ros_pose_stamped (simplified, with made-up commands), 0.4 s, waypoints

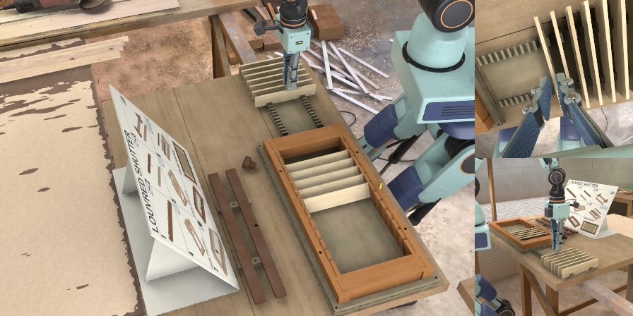R 371 -65 74, 0 0 -100, 24 -97 0, 12. Camera 548 1135 1056, -2 -69 -73, -100 5 -2
pose: {position: {x: 0.3706, y: -0.0649, z: 0.0738}, orientation: {x: -0.992, y: -0.123, z: 0.002, w: 0.001}}
gripper: {position: 0.0120}

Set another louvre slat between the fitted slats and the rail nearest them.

pose: {position: {x: 0.3699, y: -0.0652, z: 0.0538}, orientation: {x: -0.992, y: -0.123, z: 0.001, w: 0.003}}
gripper: {position: 0.0007}
